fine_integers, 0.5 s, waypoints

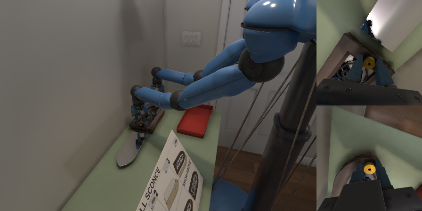R 633 -311 61, 0 0 -100, -86 -51 0, 31. L 627 -17 61, 0 0 -100, 86 51 0, 31. Base. Camera 145 800 766, 34 -78 -53, -92 -38 -4
63314,-31112,6091,-27257,15548,-5,3123,62735,-1747,6091,-15605,-27233,3,3097,0,0,0

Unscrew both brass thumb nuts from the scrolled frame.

63349,-31128,6074,-15921,27057,-15,2023,62688,-1753,6070,-27081,-15866,1,2096,-9,6,-1
